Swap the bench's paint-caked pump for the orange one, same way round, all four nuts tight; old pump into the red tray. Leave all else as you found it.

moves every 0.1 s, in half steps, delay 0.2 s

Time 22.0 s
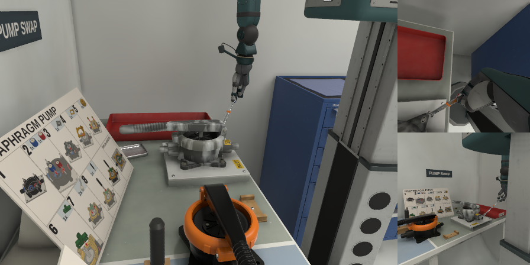C523 R537573509470580447540560569000t517544622i517552624m507545563e545426514

R501504462514498514500
R503510464510500510500
R494514482504494504500
R460508509504458498500
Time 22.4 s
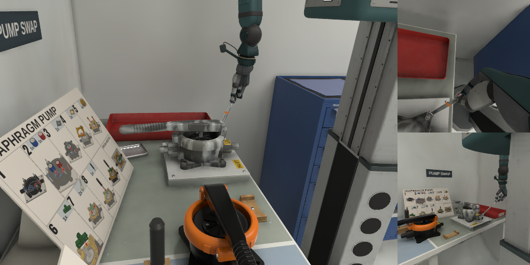C523 R536573504466581453535558574000t517544622i517552624m507545563e542426512

R426498527506418496500
R402498528504398492500
R394500514502392490500
R388504498500390488500
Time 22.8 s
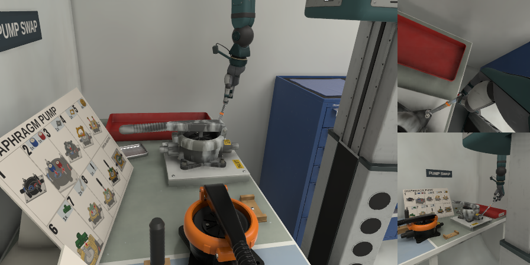C523 R530574506480583447514555582000t517544622i517552624m507545563e539427509

R392508482498392488500
R393512464496394488500
R403512446496400490500
R443508461496438494500
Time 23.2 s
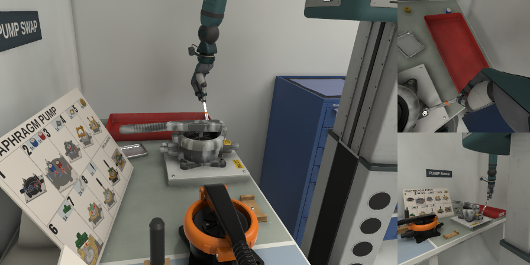C523 R509574508528583451456556570000t517544622i517552624m507545563e530430500

R484500486498480498500
R498488504
R498478516500510500500
R527482544500550500500
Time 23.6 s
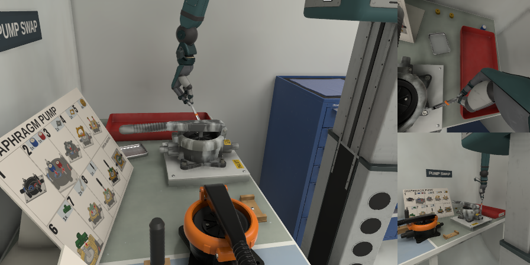C523 R496575502551580468433560543000t517544622i517552624m507545563e523435492

R573490563500592500500
R611496562498616500500
R629498542498620500500
R634498510500620500500
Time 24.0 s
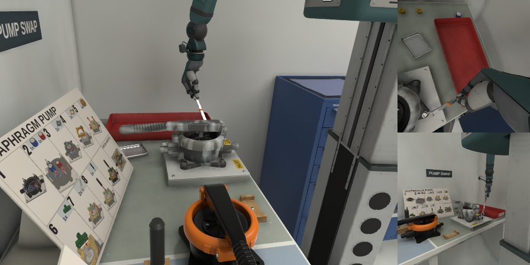C523 R504572510532580449457560568000t517544622i517552624m507545563e528431498

R636500480500620500500
R631502454500620500500
R623502430498620500500
R608502402498622500500
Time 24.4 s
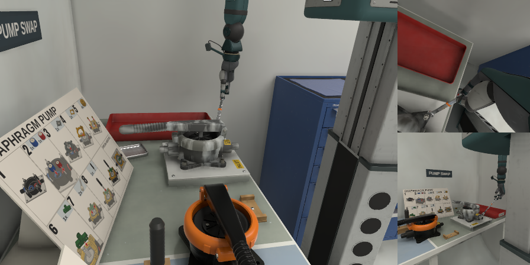C523 R530572511481580443524560576000t517544622i517552624m507545563e541425510

R584502389498612500500
R547500423498572500500
hold
hold
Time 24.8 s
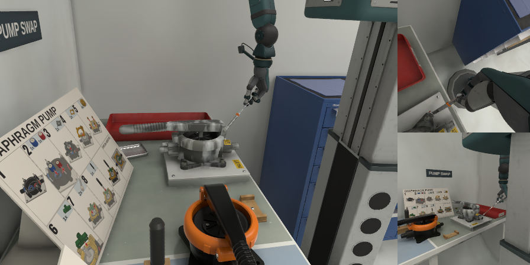C523 R549572493446580474572560535000t517544622i517552624m507545563e543428513

R500502502
R500502496500500502500
R498510480508502508500
R494518472514502514500
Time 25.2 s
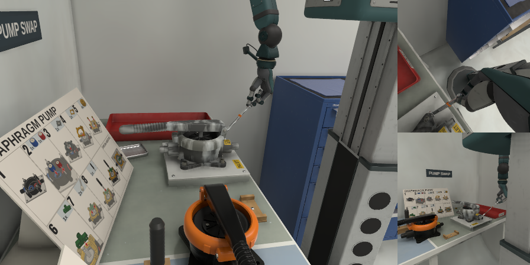C523 R550572492444580477574560531000t517544622i517552624m507545563e541429512

R492522478510500512500
R486518494504492504500
R473508536504452498500
R449496575506408492500
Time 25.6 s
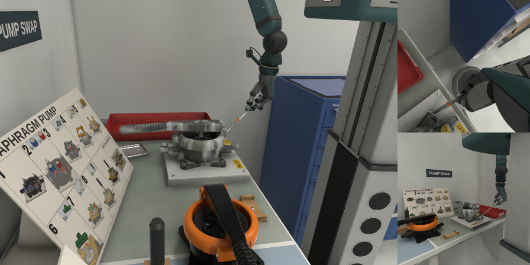C523 R548576488439577482570563535000t517544622i517552624m507545563e536436510

R422492591506382490500
R401492580504376488500
R387496564502376490500
R375498538502374490500
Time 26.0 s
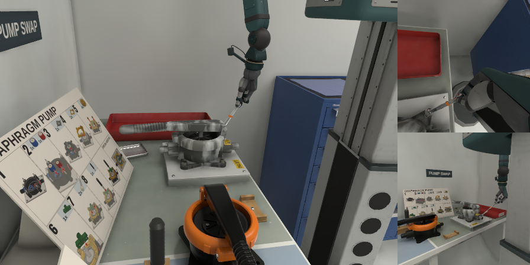C523 R538575501464581453537558572000t517544622i517552624m507545563e541430512

R366500512502374492500
R368500484502376494500
R367508458498376490500
R383512440496384488500
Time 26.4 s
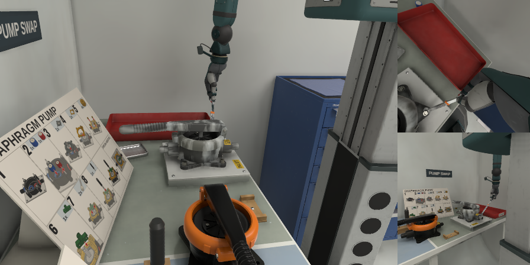C523 R514574509517583446470556577000t516544622i517552624m507545563e534428505

R433508455496430492500
R480500482
R500488504500500500500
R498480516500510500500
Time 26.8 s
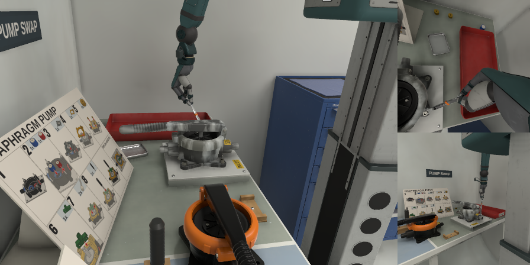C523 R496575501550580467433560544000t516544622i517552624m507545563e523435492

R527480544500550500500
R571488563500592500500
R611494562500616500500
R629500542498620500500
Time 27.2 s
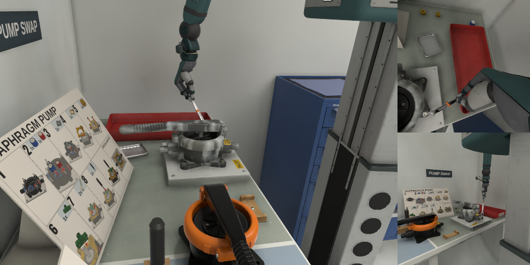C523 R499572507541580457445560558000t517544622i517552624m507545563e525433494

R634500512500620500500
R636502484500620500500
R633502454500620500500
R625502432498620500500
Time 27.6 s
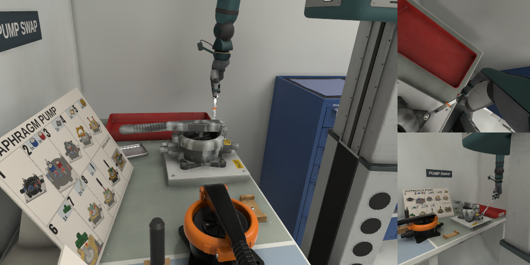C523 R523572513494580441508560580000t517544622i517552624m507545563e538426508

R608502404498620500500
R584502391498612500500
R547500419500574500500
hold
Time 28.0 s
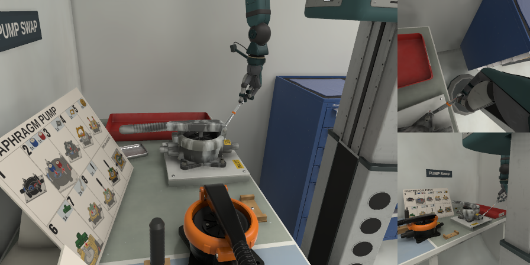C523 R546572498450580466565560546000t517544622i517552624m507545563e545425513

hold
R500500504498500498500
hold
hold
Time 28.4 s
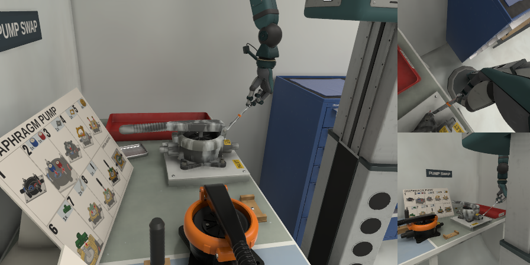C523 R549572492444580478574560530000t517544622i517552624m507545563e541429511

hold
hold
R498508486508500508500
R496518474514500516500
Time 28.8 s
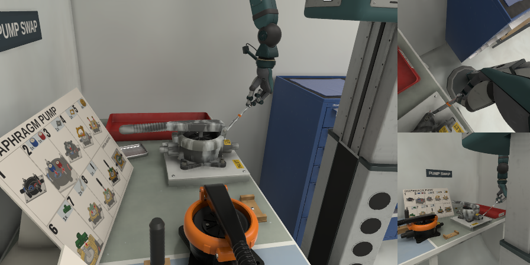C523 R549572492444580477574560530000t517544622i517552624m507545563e541429511

R492522472512500514500
R488518488506494506500
R473508534504452498500
R451496573506408492500
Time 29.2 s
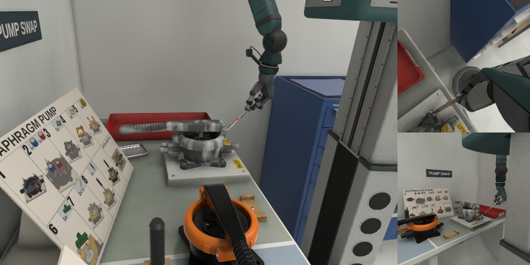C523 R548575488439577483569563535000t517544622i517552624m507545563e536436509

R426490591506382490500
R407490580504376488500
R393492564504376490500
R383494542504376492500
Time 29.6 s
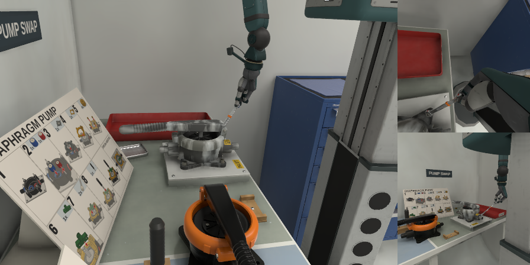C523 R537575501464581453537558573000t517544622i517552624m507545563e540430511

R374494516504376494500
R370498490502376494500
R367506468498378490500
R379510448496386488500
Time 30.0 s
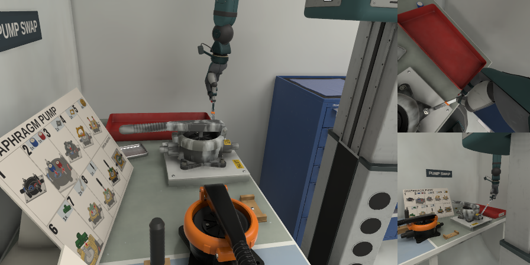C523 R515574507517583447469556577000t517544622i517552624m507545563e534427504

R427506461496430492500
R476496486500478498500
R494484508
R496478520500510502500
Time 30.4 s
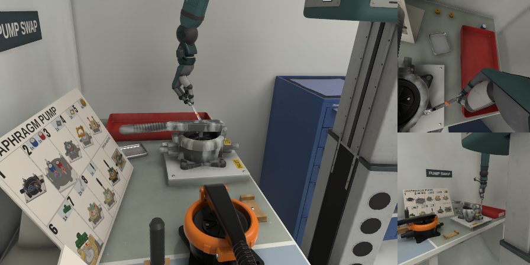C523 R496575500551579467433561543000t517544622i517552624m507545563e523435491

R527482544500550500500
R569490563500592500500
R609494562500616500500
R629498540500620502500
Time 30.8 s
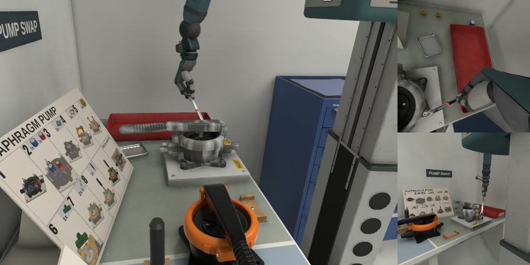C523 R497572505545580460440560553000t517544622i517552624m507545563e525432494

R634500512500620500500
R634502482500620500500
R631504456498620500500
R625502432498620500500
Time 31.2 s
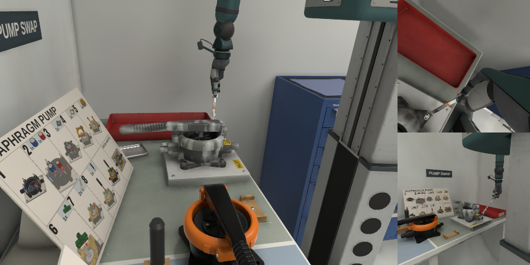C523 R523571513493580441508560580000t517544622i517552624m507545563e538425507

R610502404498622500500
R584502391498612500500
R547502421498572500500
R515500466500530500500
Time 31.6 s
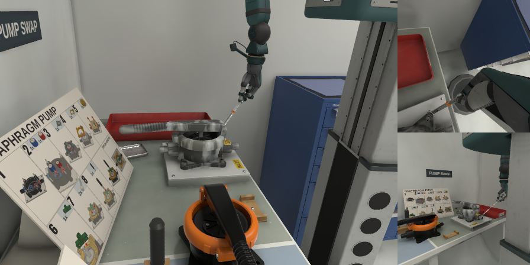C523 R545571498450580466566560546000t517544622i517552624m507545563e544425513

hold
hold
R500510486506498506500
R501524470512498514500
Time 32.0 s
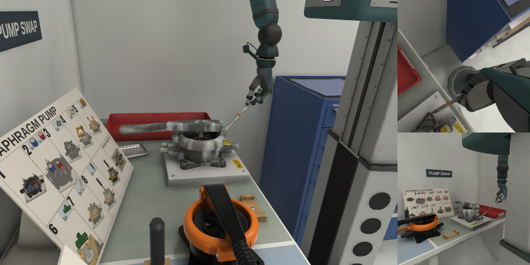C523 R549571492444580478574560530000t517544622i517552624m507545563e540428511

R497526470510498512500
R488520490504492504500
R469506537504452496500
R451496575504408492500
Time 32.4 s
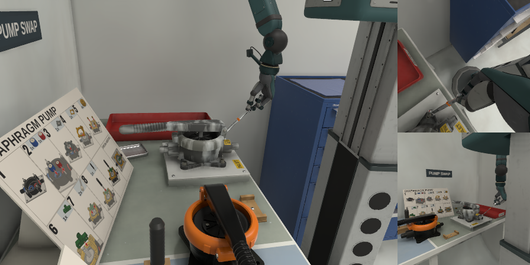C523 R548575488439577482570563535000t517544622i517552624m507545563e536436509

R424494595504382490500
R403494586502376488500
R387496564502374490500
R379498538502374492500
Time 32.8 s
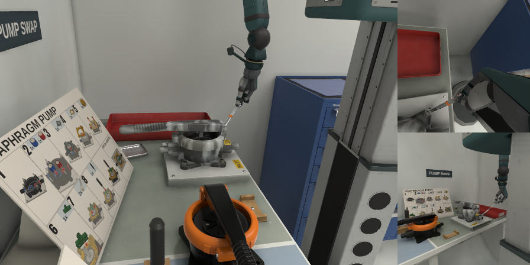C523 R541575499460580457545559567000t517544622i517552624m507545563e541429512

R372500514502376494500
R368500486502376494500
R367506460498376492500
R381510442496384490500
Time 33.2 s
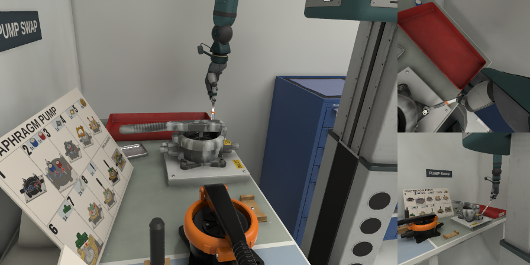C523 R518574509511582444478557579000t517544622i517552624m507545563e534428505

R431508457496430492500
R480500484498476498500
R498488504500500500500
R500478516500510502500
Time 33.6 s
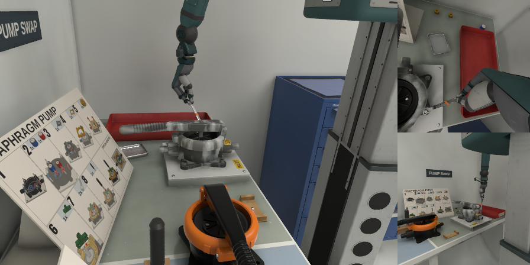C523 R496575502551580467434561544000t517544622i517552624m507545563e523435492

R527480544500550500500
R571488563500592500500
R609494560500616500500
R629498538500620500500
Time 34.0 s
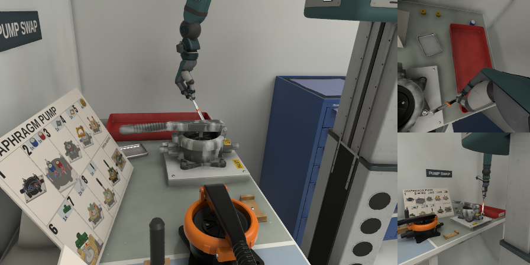C523 R498572505545580461440560552000t517544622i517552624m507545563e525432494

R636500508500620500500
R636502482500620500500
R631502454500620500500
R623502430498620500500
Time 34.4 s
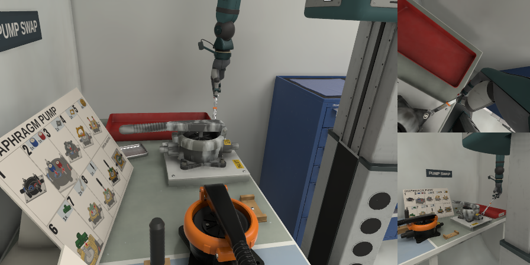C523 R524571513494580440508560580000t517544622i517552624m507545563e538426508

R606502402498620500500
R582502389498612500500
R545500423498572500500
R513498470498528498500
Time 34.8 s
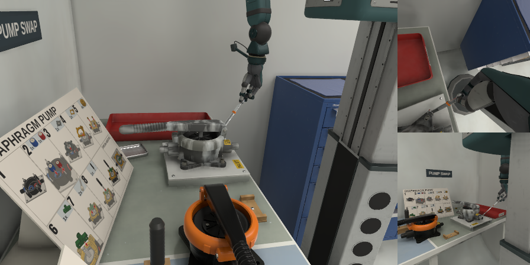C523 R546571498450580466565560546000t517544622i517552624m507545563e545425513

hold
hold
hold
hold
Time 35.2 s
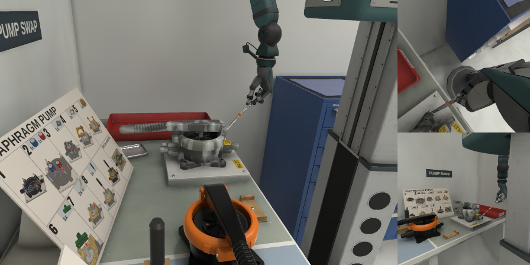C523 R549571492445580477574560530000t517544622i517552624m507545563e541428511

R498500500
hold
R498500500
hold
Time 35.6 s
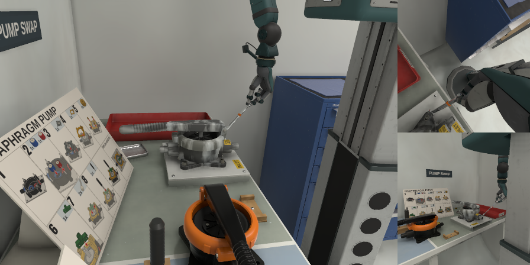C523 R549571492445580477574560530000t517544622i517552624m507545563e541428511

hold
hold
R502512482510502510500
R497522468516502516500
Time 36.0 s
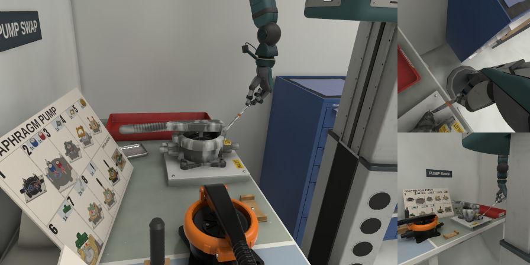C523 R549571491445580477574560530000t517544622i517552624m507545563e540428511

R493522470512500512500
R488520492504492506500
R473508536504452496500
R451494575506408490500
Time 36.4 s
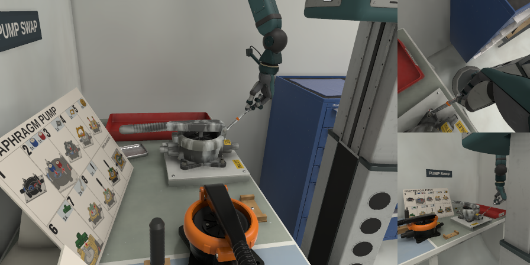C523 R548575487439577482569563535000t517544622i517552624m507545563e535436509

R428488593506382488500
R411494586502378488500
R395494568502376490500
R383494546502376492500
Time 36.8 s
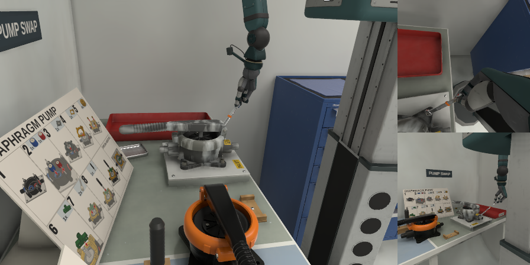C523 R538575500465581453537558572000t517544622i517552624m507545563e540429511

R374496522502376494500
R372498494502376496500
R369502466500376494500
R381506448498386492500
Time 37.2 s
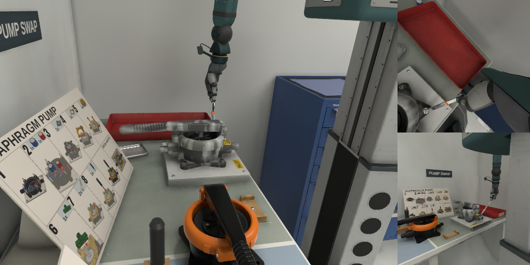C523 R515574508518582446470557576000t517544622i517552624m507545563e534428505

R427504461498430494500
R474496488500478498500
R494486508
R500478520500512502500
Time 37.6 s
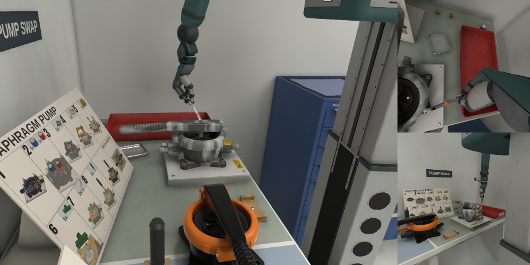C523 R497575501551580468433560543000t517544622i517552624m507545563e523434492

R527482542500548500500
R571490559500592500500
R611496558500616500500
R629498538500620502500
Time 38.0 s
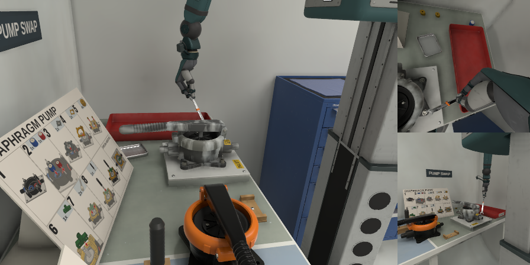C523 R500571507542580457445560558000t517544622i517552624m507545563e525431494

R634500508500620500500
R634500478500620500500
R629502454498620500500
R621504430498620500500
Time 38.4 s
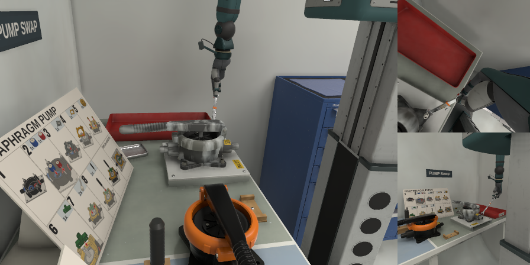C523 R521571513500580440499560580000t517544622i517552624m507545563e538425507

R606502402498622500500
R582502391498612500500
R545500421500572500500
R515500468
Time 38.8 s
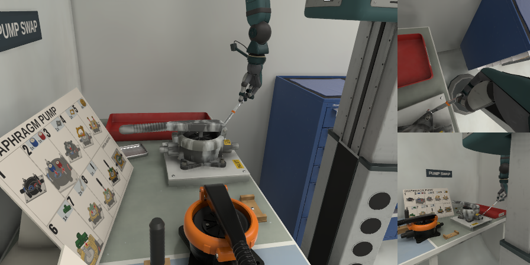C523 R546571498450580466565560546000t517544622i517552624m507545563e544424513

hold
R502502504498500500500
hold
R498500496500500500500
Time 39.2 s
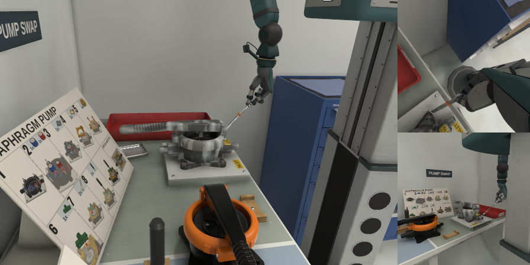C523 R549571491444580478574560531000t517544622i517552624m507545563e540428511

R498510480508500508500
R497520468512500514500
R495522470510500512500
R486518488504494504500
